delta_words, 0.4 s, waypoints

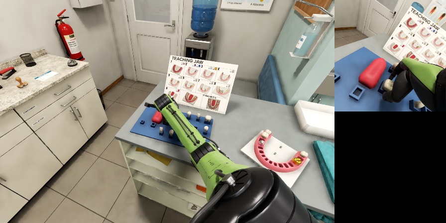R -4 612 623, -5 100 1, 33 1 95, 24, tips 16 19 125, 15 73 126, 6 43 74, -10 40 66. Base. Head -42 42. Camera 661, 0 67 74, 100 0 0

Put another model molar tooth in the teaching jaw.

R left 1 tipaway 0 close 11t499506500i500489500m499500499r500500500 B500500500
